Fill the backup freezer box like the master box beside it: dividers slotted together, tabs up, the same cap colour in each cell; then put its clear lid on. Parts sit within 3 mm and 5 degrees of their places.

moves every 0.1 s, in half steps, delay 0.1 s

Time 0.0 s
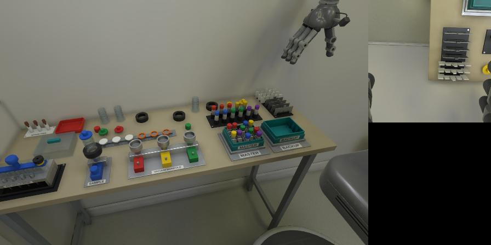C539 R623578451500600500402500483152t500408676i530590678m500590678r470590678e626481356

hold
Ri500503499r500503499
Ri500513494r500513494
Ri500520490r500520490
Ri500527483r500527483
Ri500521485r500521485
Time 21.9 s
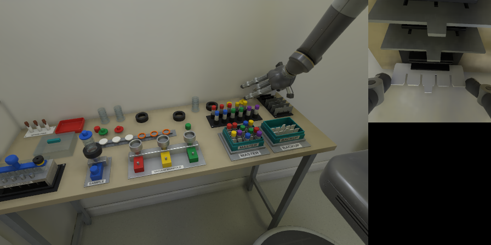C539 R597628469488580559402499481105t500433676i530622659m500561678r470624658e609492372

R500480500t500507500i500492506r500492506
R500458496498502500500i500492506m500492500r500492506
R495444476486516499500i500492505r500492506
R491444451474532498500i500492505r500492505
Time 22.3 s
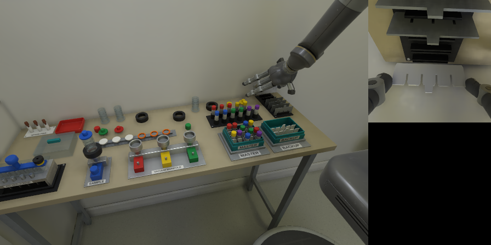C539 R597622468489581557401499484104t500434676i530612666m500562678r470613666e611489369

R486454433464542498500t500505500i500492505e497472450
R485472421456550501500i500493504r500496502e488484467
R483488415453558507500i500494503r500495503
R485496415455562511500i500496502r500494503
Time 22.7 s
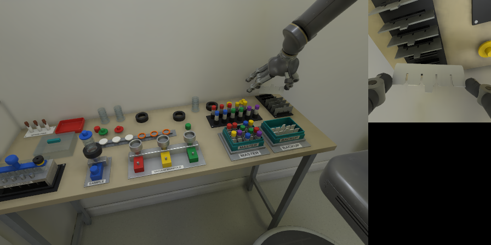C539 R595614452504594534402498518104t500434676i530603672m500561678r470606671e612483359

R487500421465566512500
R488500429479572509500
R490502437492576504500
R491502445500576498500
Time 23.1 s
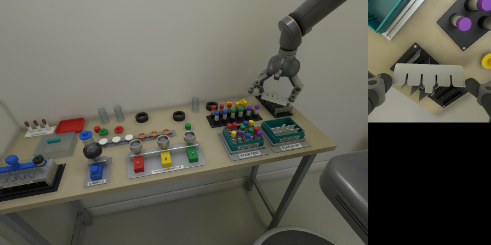C539 R592614435508599511425498566104t500434676i530600673m500561678r470600673e610482356

R493500455502576494500
R492500459505576488500
R492502463505576484500
R492502467501574480500
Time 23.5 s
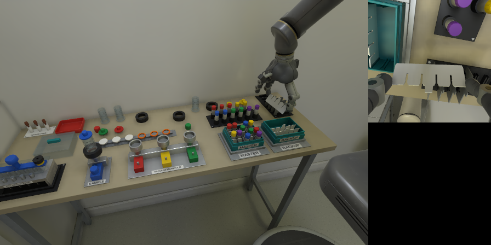C539 R591614425519598507474498597104t500434676i530600673m500561678r470600673e603481351

R494502472499574480500
R494502474497574480500
R494500472493574480500
R494502472491574479500
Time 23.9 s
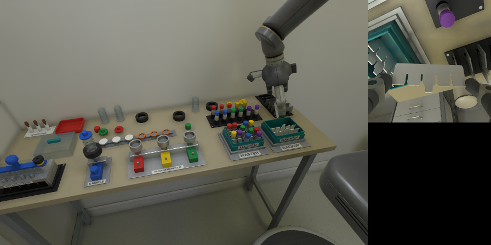C539 R590614418533594490532499595104t500434676i530600673m500561678r470600673e593485353

R496504474489574481500
R498504474485572485500
R500504474483572487500
R500506472483574489500
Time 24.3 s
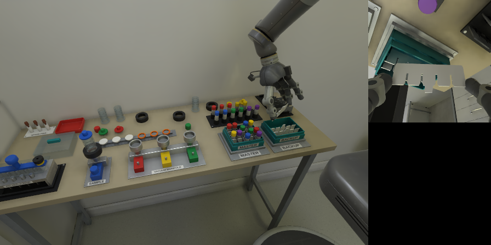C539 R589614411532587463578499563104t500434676i530600674m500561678r470600673e586492361

R499508476484566493500
R501508480486550497500
R501506488490532499500
R500504496496514500500
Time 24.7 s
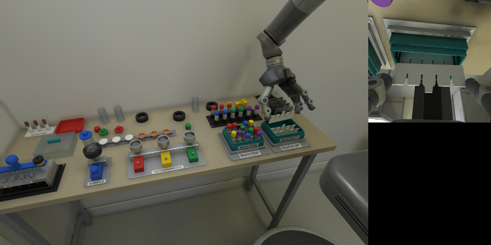C539 R588616406514581442597498522104t500434676i530600674m500561678r470600673e586498369

hold
hold
R500502500498500500500
R500504500
R500514500
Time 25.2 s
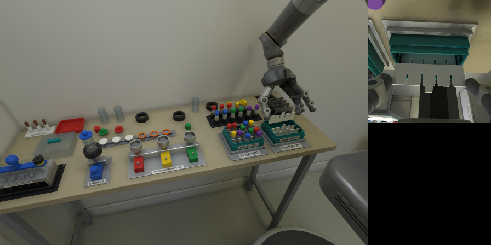C539 R588616406513580441598498519104t500434676i530600674m500561678r470600673e586499370

R500522500
R500528500
R500530500
R500518500
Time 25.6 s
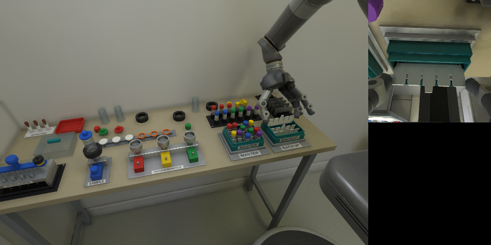C539 R588621406513579440598499519104t500434676i530600674m500561678r470600673e585502372

hold
hold
Rt500504500m500493500
Rt500501500m500498500
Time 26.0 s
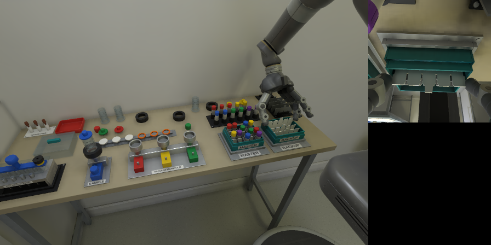C539 R588623406513579441598499519104t500434676i530600674m500562678r470600673e585503373

Rt500499500m500501500
Rt500498500m500502500
Rt500493501i500525483m500498500r500524483
R500498500t500497501i500522486m500492500r500521486
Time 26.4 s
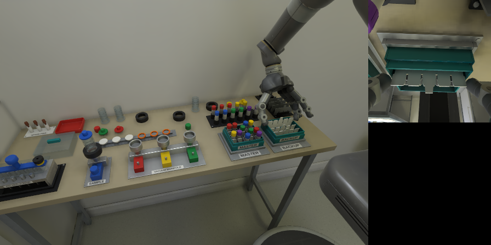C539 R588623406513579441598499519108t500432675i530601673m500563678r470601673e585503373

R502494502502502502500t500500501i500508495m500494501r500508495
R513484517514500503500t500502501i500493505r500494504
R526474538528500506500t500499500i500505495m500508500r500506495e516462463
R542476565546498509500t500501499e505456446
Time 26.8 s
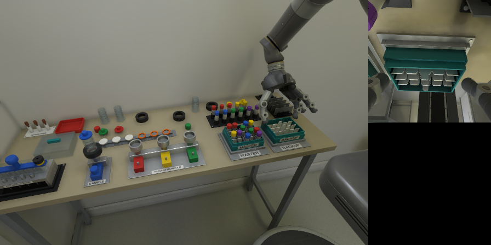C539 R590621409511584447598499519105t500429677i530614665m500558679r470614665e586500371

R557490586561498512500t500503499e496456438
R555508587563498512500e507464450
R551524579560498510500e524472471
R537536554542500506500e520486493
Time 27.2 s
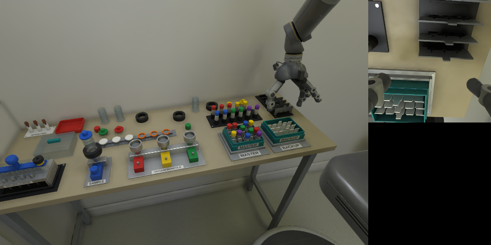C539 R601621427503599486598499520110t500432676i530624657m500565678r470624657e587492361

R519540523520502503500
R504530506508500500500
hold
R500502498
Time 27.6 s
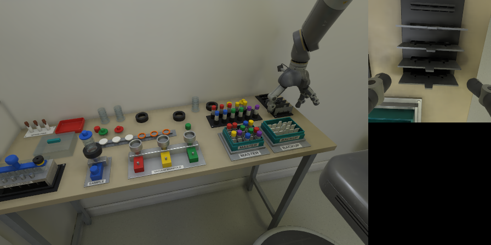C539 R604628433501600500598499520110t500432676i530624657m500565678r470624657e590491362

hold
Rt500503500m500499500
Rt500506500m500495500
R498500500
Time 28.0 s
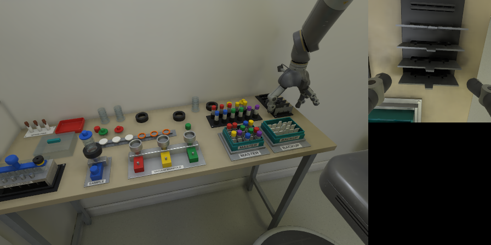C539 R604628433501600500598499520108t500434676i530624657m500565678r470624657e590491362

Rm500495500
Rm500495500
Rm500495500
Rt500502500m500495500
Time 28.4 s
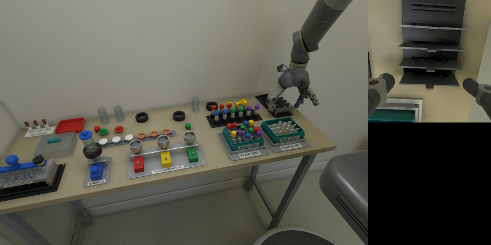C539 R604628433501600500598499519098t500437676i530624657m500558678r470624657e590491362

Rt500504500m500495500
Rt500504500m500495500
Rt500504500m500495500
Rt500503500m500495500
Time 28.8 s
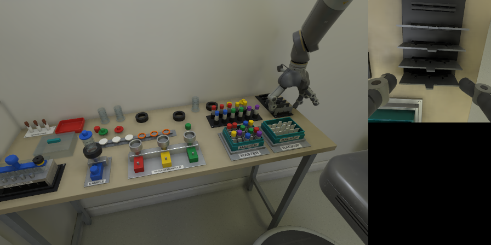C539 R604628433501600500598499519089t500441676i530624657m500553678r470624657e590491362

Rt500503500m500495500
Rt500504500m500495498
Rt500501500i500500501m500498500
Rt500504500i500497503m500494500r500496504
R500486500i500493506m500493500r500493506
